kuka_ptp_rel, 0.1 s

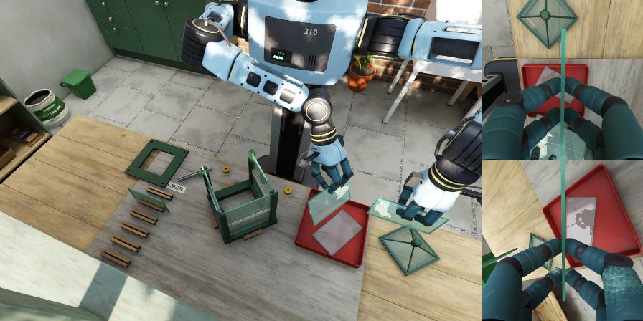R joints 105 -5 -107 87 -96 49 42, 442 201 214, 30 42 -86, -47 -72 -52, 0, tips 19 -5 129, 19 7 130, -19 7 130, -19 -5 131. L joints 126 63 -125 94 -75 87 24, 487 362 260, 0 0 -100, 100 -4 0, 0, tips 19 6 131, 19 -6 131, -19 -6 130, -19 6 130. Torso joints 773. Camera 846 125 810, -54 -25 -80, -35 93 -5

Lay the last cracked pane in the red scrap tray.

R: PTP_REL {A1 -4.69, A2 0.28, A3 -0.61, A4 -0.86, A5 -10.05, A6 -1.90, A7 4.52}
